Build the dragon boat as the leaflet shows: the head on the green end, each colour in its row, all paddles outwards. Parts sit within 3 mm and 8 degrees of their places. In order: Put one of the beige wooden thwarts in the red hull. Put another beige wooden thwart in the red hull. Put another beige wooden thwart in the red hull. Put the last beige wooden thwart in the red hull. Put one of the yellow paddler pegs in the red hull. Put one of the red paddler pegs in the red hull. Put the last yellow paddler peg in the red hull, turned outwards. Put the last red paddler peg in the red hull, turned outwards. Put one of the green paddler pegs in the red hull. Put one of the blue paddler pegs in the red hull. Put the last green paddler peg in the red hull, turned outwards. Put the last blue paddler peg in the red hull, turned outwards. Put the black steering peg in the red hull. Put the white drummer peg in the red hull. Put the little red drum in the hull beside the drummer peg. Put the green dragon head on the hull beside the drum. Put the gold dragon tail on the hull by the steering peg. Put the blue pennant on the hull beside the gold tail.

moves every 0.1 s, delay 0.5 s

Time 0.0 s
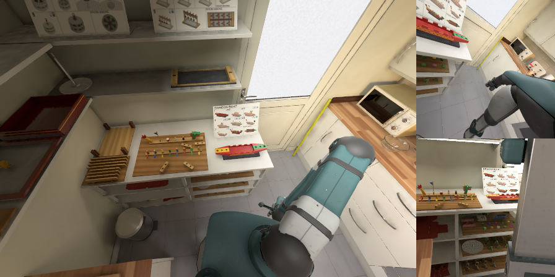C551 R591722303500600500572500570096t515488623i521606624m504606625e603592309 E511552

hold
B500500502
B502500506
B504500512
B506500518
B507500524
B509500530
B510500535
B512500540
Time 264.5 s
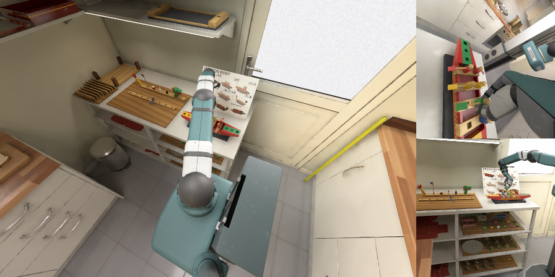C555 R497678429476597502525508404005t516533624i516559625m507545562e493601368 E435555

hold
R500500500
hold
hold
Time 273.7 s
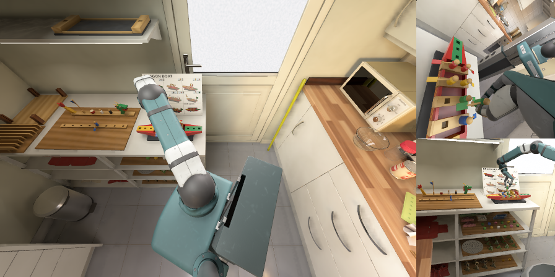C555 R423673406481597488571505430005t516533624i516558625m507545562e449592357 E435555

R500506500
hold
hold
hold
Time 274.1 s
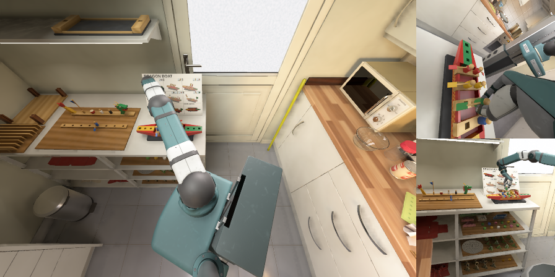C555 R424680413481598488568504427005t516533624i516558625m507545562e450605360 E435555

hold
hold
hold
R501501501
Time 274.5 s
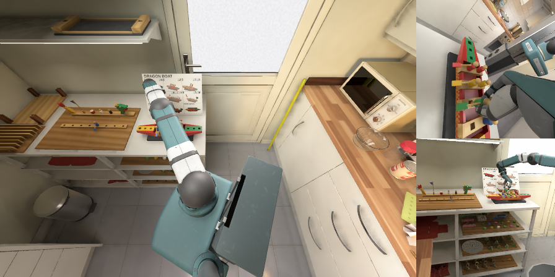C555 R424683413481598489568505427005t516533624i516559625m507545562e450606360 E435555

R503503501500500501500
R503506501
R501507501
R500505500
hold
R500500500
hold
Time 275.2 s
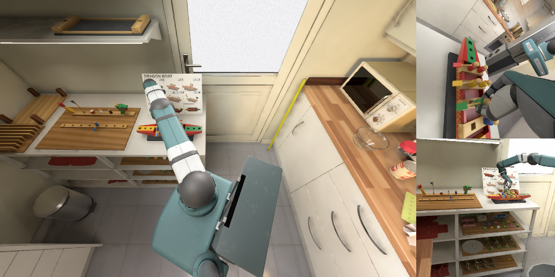C555 R425683413480597489568505427005t516533624i516559625m507545562e451606360 E435555

hold
R500502499
R500504499
R500505500
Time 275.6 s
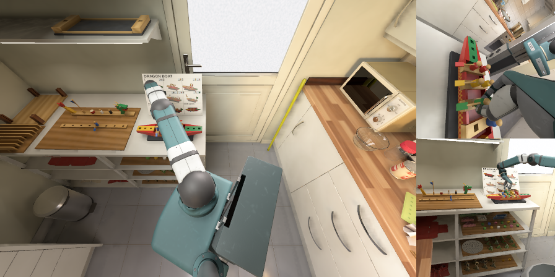C555 R425685413480597489568505427005t516533624i516558625m507545562e450607360 E435555

hold
R500502500
hold
hold
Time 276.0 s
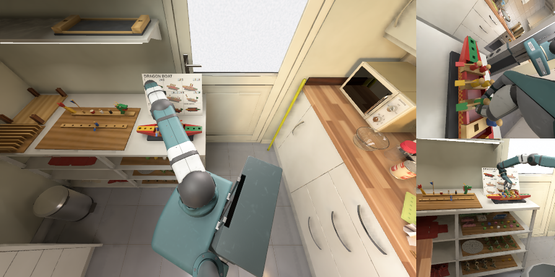C555 R425686413480597489568505427005t516532624i516559625m507545562e450607360 E435555

Rt500505499i501495499
Rt500502500i500498500
Rt500499500i500501500
Rt500497500i500502500
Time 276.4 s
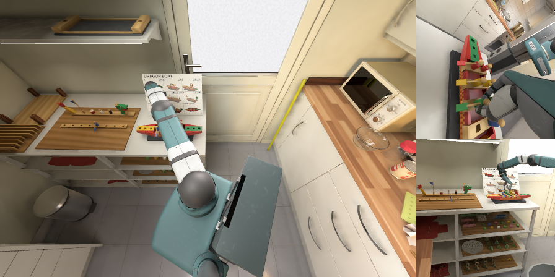C555 R425687413480597489568505427006t516531624i516560626m507545562e450608361 E435555

Rt500495499i500504499
Rt500495500i500506499m500499505
Rt500498500m500499504
Ri500503500m500499507
R500498500
R501491501m500501504
R503483501500501500500m500500502
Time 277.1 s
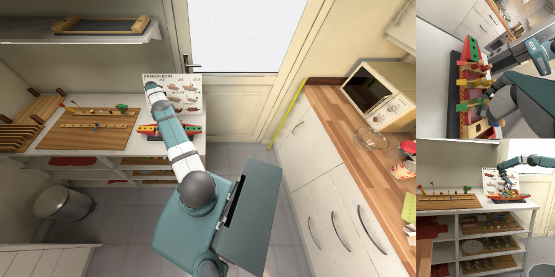C555 R425687413480597489568505427012t515527624i516564625m507545563e450609360 E435555

R505473497m500500502
R505467494m500500502
R503478494m500500502
R501492497
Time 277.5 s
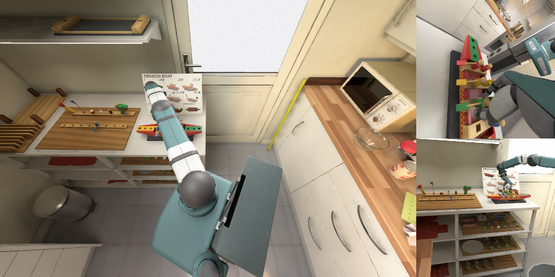C555 R425686413480597489568505427015t515526624i516568625m507544570e451607360 E435555

Rm499500501
hold
R500497498t500493500i500507500m500500501
R501480489500499500500t500481500i500518500
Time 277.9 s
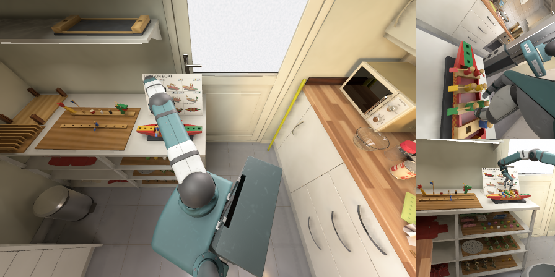C555 R427675412480597490568506427015t515526624i516568625m507544572e452595359 E435555

R503462479t500481500i500519500
R504455474500498500500
R503457473500498500500t500494500
R501465478499498500500
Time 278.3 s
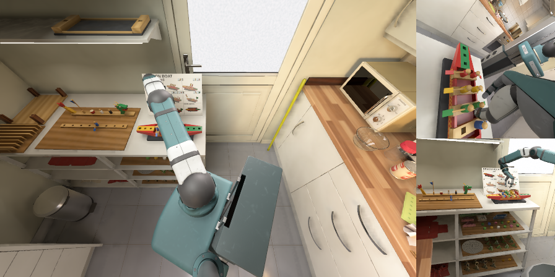C555 R427674412480597489568505427015t515526624i516568625m506544574e452594359 E435555

R501472483499498500500
R501481488
R501488493
R501495497
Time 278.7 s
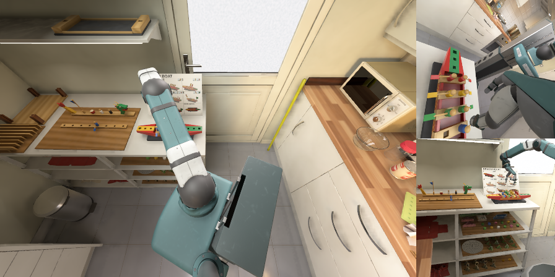C555 R428659403480597489569506428044t515507624i516588625m506544574e454572351 E435555

hold
R500500500
hold
R501501500500499501500t500507500i500494500
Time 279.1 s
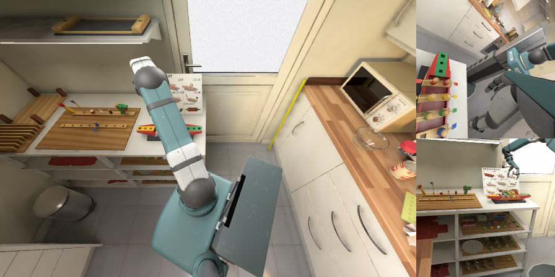C555 R429648396480597489571506430046t515505624i516588625m506544574e455564345 E435555

R507502503500496505500t500513500i500488500
R515504506501492510500t500512500i499488500
R526508511503485517500t500510500i499488500
R536511516505478523500t500508500i500495500
R541513518508473524500t500501500i500495500
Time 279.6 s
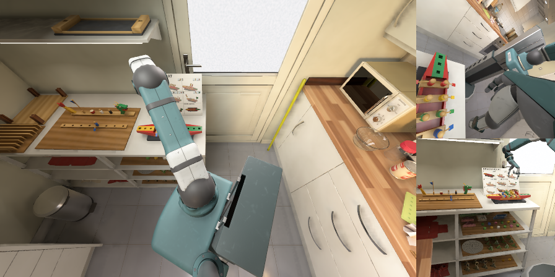C555 R429647396480597488571506430046t515505624i516588625m506544574e455563345 E435555

R541514518511471523500t500502500
R539513518512469519500t500502499i500495499
R538513518513468516500t501515497i502485496m500500498
R537513519515467513500t501505499i501495499m500500499
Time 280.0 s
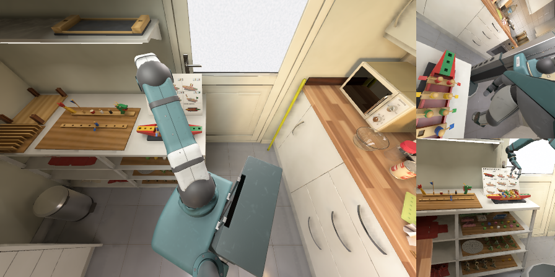C555 R437650399464592486579523443024t515519624i515573625m506544574e464558344 E435555

R537512518516466510500t501512497i501489497m500500498
R535511518516465506500t500494502i499509502m500500501
R534511518516465503500t499493502i499509502
R534511518516465500500
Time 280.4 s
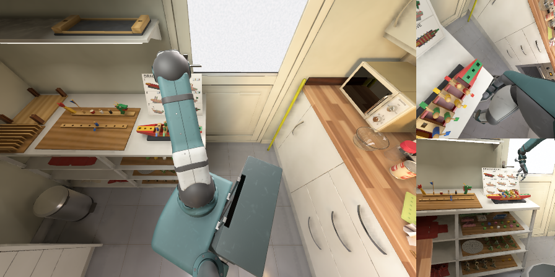C555 R455656407444580478583554487018t515523624i515568625m506544574e477553343 E435555

R534511517516464497500
R533511516516464494500
R533511515516465492500
R532511515515466489500
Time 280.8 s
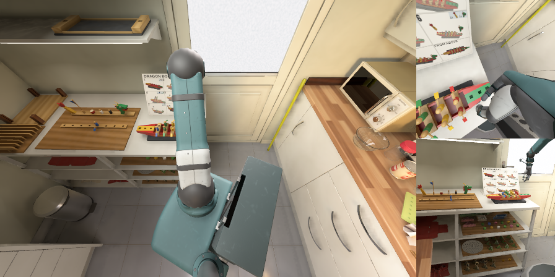C555 R471661415449579467568561541010t516529623i516564624m507544573e485552344 E435555

R531510515514467487500
R530510513513469485500
R528509512512471484500
R523508509510476486500
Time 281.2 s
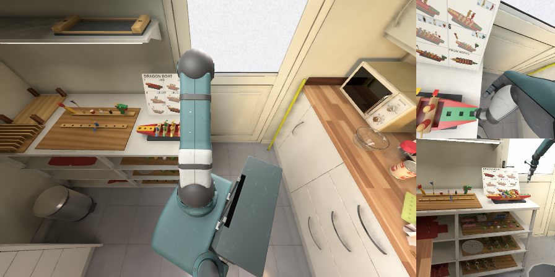C555 R487666422473590465537543582018t515524624i515570625m507544574e491553344 E435555

R519507507507482488500
R513505505505487491500
R508502503503492494500
R504501501
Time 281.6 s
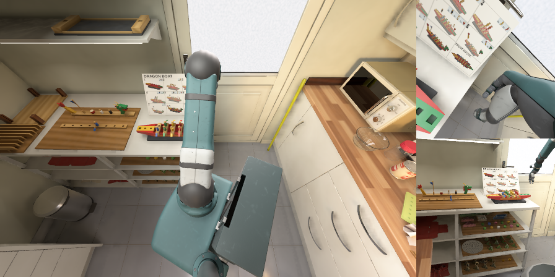C555 R501671428507597479499521598018t515524624i515570625m507544574e495555346 E435555

hold
R500500500500500500500
hold
hold
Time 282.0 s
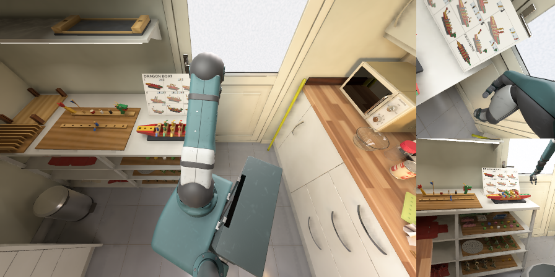C555 R509673432527596492477514596018t515524624i515570625m507544574e496556346 E435555

B500500508
B500500522
B500500539
R499500500 B500500552
R499500500 B500500562
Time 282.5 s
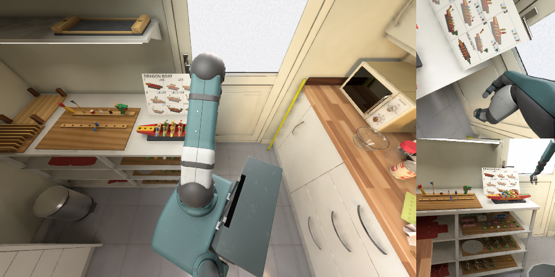C555 R510673432528596493475514596018t515524624i515570625m507544574e497556347 E435555

B500500568
B500500570
B500500568
B500500561
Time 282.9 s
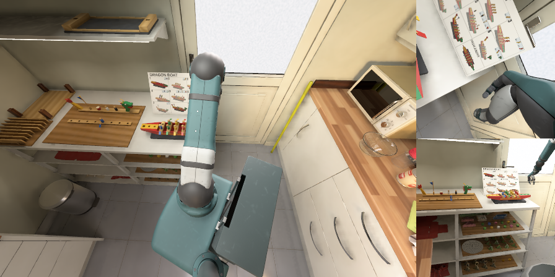C555 R509673432528596493475514596018t515524624i515570625m507544574e495556347 E435555

B500500550
B500500537
B500500522
R500500500 B501500508
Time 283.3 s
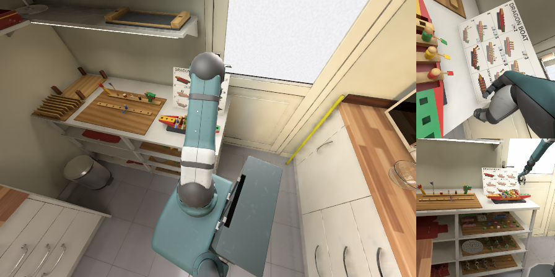C555 R509673432528596493475514596018t515524624i515570625m507544574e495556347 E435555

R501500500 B505500500
B512500499
B520500500
B527500500
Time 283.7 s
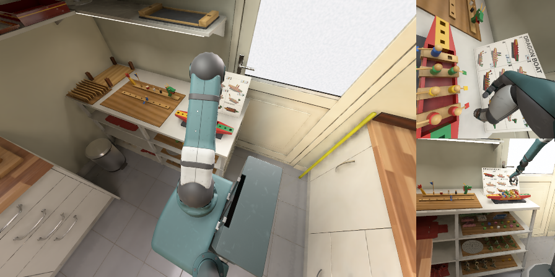C555 R509673432528596493475514596018t515524624i515570625m507544574e496556347 E435555

B533500500
B539500501
B546500502
B551500502
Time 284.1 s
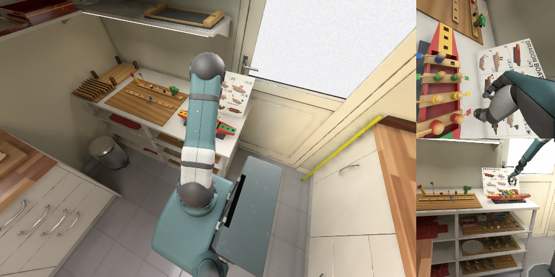C555 R509673432528596493475514596018t515524624i515570625m507544574e495556347 E435555

B556500502
B561500502
B564500502
B567500503
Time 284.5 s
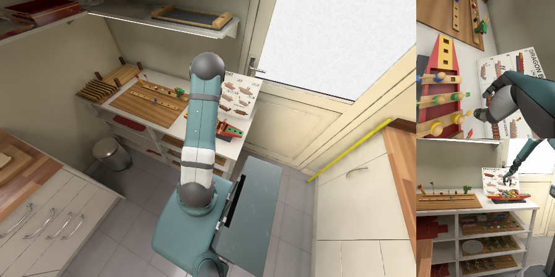C555 R509673432528596493475514596018t515524624i515570625m507544574e493556348 E435555

B569500503
B571500503
B572500502
B572500502
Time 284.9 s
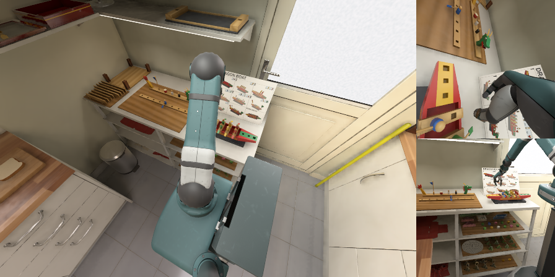C555 R509673432528596493475514596018t515524624i515570625m507544574e493556348 E435555

B572500503
B571500503
B568500503
B566500502
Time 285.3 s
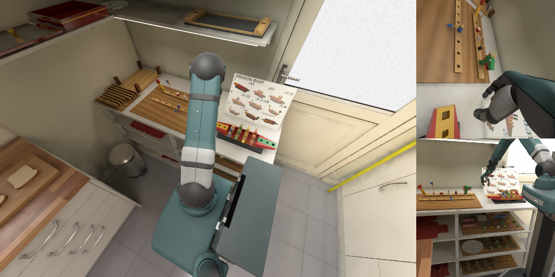C555 R510673432528596493475514596018t515524624i515570625m507544574e493556348 E435555

B562500502
B557500502
B553500502
B548500502
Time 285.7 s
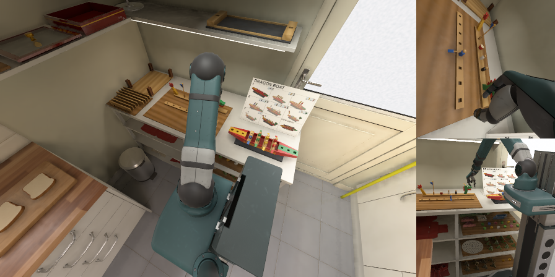C555 R510673432528596493475514596018t515524624i515570625m507544574e494556348 E435555

B542500502
B536500501
B529500501
B522500501
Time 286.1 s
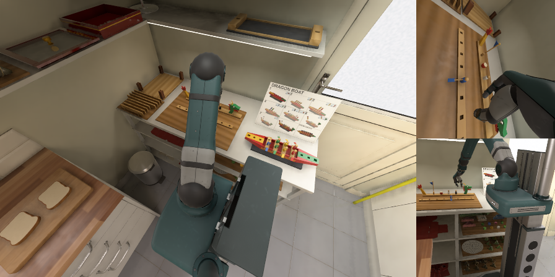C555 R510673432528596493475514596018t515524624i515570625m507544574e494556348 E435555

B515500500
B508500500
hold
hold
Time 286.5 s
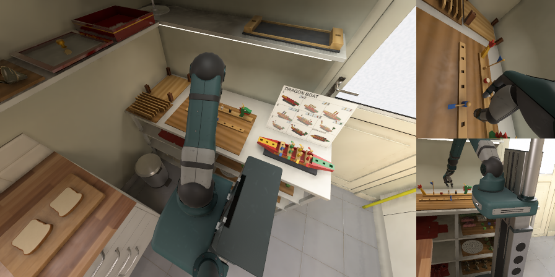C555 R510673432528596493475514596018t515524624i515570625m507544574e496556347 E435555

hold
hold
hold
R504505500
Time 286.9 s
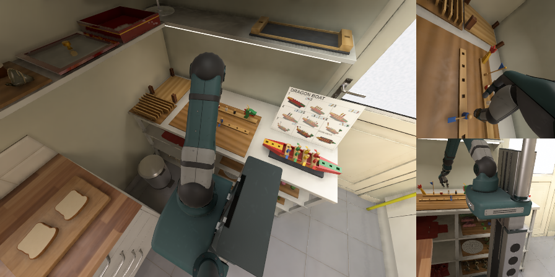C555 R510673432528596493476514596018t515524624i515570625m507544574e497556347 E435555

R509511501500501499500
R514520502
R517526503500501499500
R515525502500501499500
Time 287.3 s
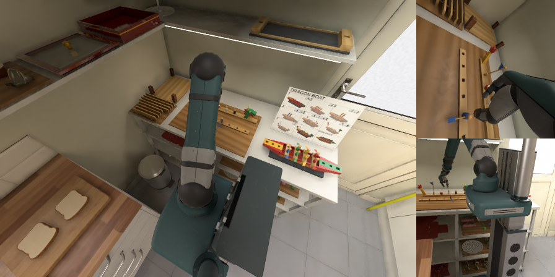C555 R510673432528596493475514596018t515524624i515570625m507544574e497556347 E435555

R512521500500501500500
R508515499500501500500
R504509499
R501504499
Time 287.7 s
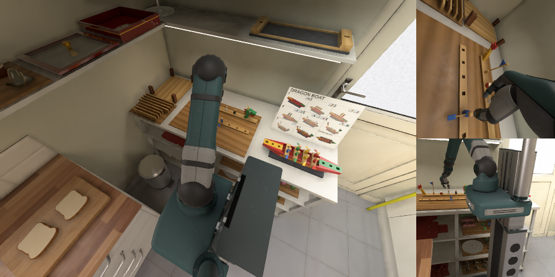C555 R514680433529595493477515596018t515524624i515570625m507544574e500562351 E435555

hold
R500500500
hold
hold
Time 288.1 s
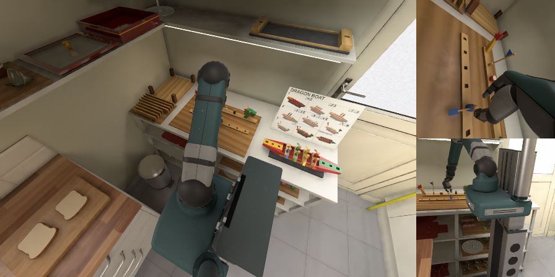C555 R519688433529595492478515596018t515524624i515570625m507544574e502566354 E435555

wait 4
R502507499501501500500
R504515499
R505520499500501500500
R506520498500501500500
R505516498
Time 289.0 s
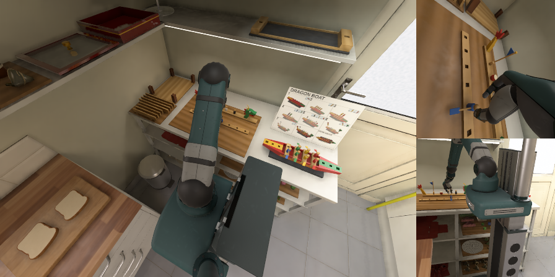C555 R519689433529595492478515596018t515524624i515570625m507544574e502566354 E435555

R503511499500501500500
R502505499
R501501500
hold
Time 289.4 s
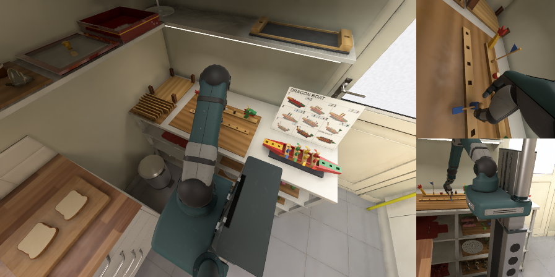C555 R520695432529595492480514597018t515524624i515570625m507544574e503571356 E435555

hold
hold
Rt500506500i500496500
hold
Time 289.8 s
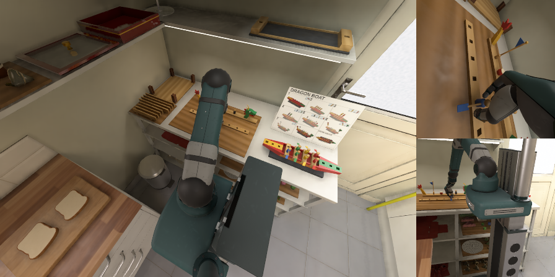C555 R522699432529595492481514597018t515524624i515570625m507544574e504573357 E435555

Rt500506500i500496500
Rt500505500i500496500
Rt500504500i500496500
Rt500504500i500496500
Rt500501500i500499500
Rt500504499i500496499m500500499
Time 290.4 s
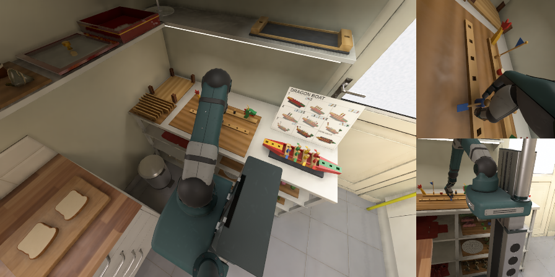C555 R522699432529595492481514597012t515529624i515567625m507544574e504573357 E435555

R500499500t501508497i501492497m500500497
R500494500
R500489500t500508498i501492498m500500497
R500485499500502501500m500500497
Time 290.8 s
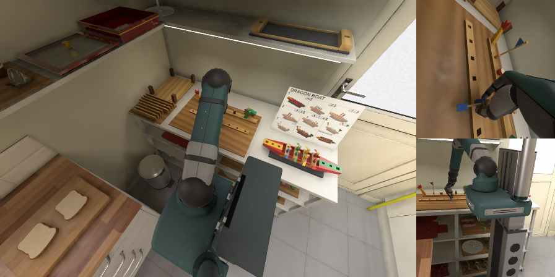C555 R522699432529595492481514597007t515532625i515564626m507544574e504573357 E435555

R500483499499505503500m500500497
R500484500496513508500t501508498m500500497
R499486500494521513500
R499487499493527515500m500500497
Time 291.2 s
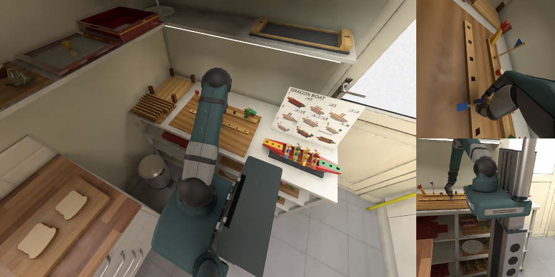C555 R522697432529595492481514597005t515533624i515563625m507544571e504572356 E435555

R499487499492531516500
R498489498491533516500m500500497
R498490498491534514500
R498491497491534513500
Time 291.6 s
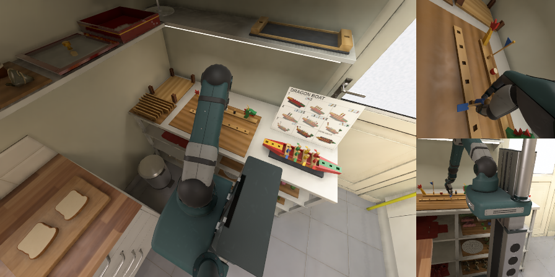C555 R521690431515597483497518598005t515533624i515563625m507544567e504568354 E435555

R498491497490534511500m500501499
R498492497489534510500
R497492496489535509500
R497492496489535507500
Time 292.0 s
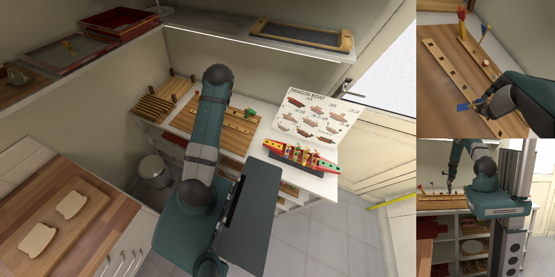C555 R519685430481594472538533586005t515534624i515563625m507544564e505568354 E435555

R496491495488535505500
R496492495488535504500
R495492495487535502500
R494492495487535500500
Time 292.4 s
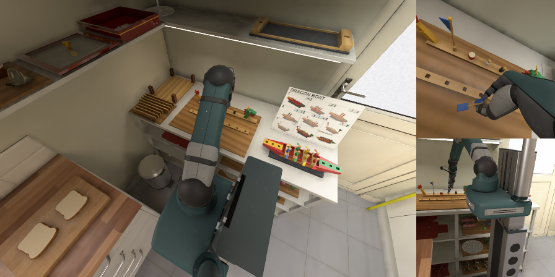C555 R516681429453585476568553551006t515534624i515563625m507545563e506569354 E435555

R494491496486534498500
R494490496485534497500
R493491496485534495500
R492491495485533493500
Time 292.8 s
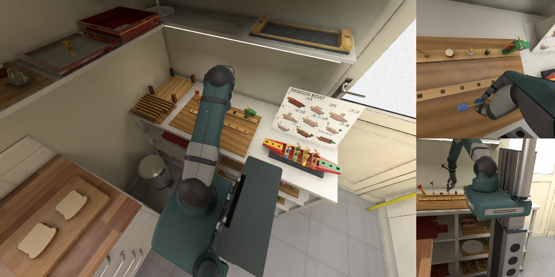C555 R514677427439578491579562500006t515534624i515563625m507545563e506570355 E435555

R492490496485532491500
R492491496485531489500
R492492497485528489500
R494493498487522490500
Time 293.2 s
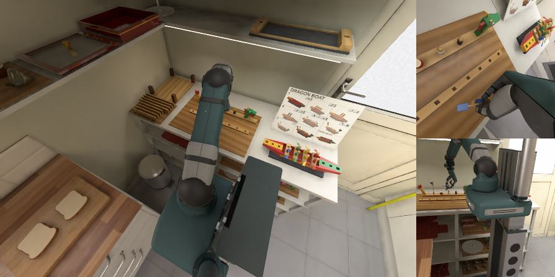C555 R512673426442581506568553449006t515534624i515563625m507545563e504573357 E435555

R496494499490517491500
R497496499494512493500
R498498499496507496500
hold
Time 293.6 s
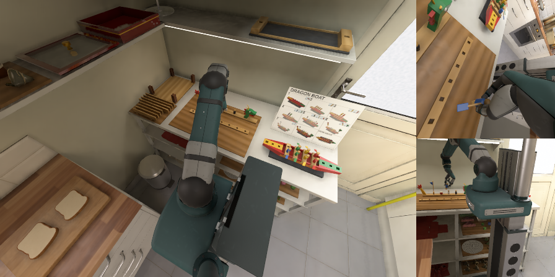C555 R509669424459591510541528414006t515534624i515563625m507545563e501579361 E435555

hold
hold
hold
B497500500
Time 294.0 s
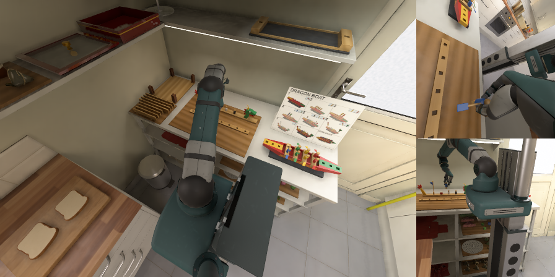C555 R508668424471595507526515405006t515534624i515563625m507545563e499584363 E435555

B488500500
R501500499 B476500500
B463500499
B452500498
B444500497
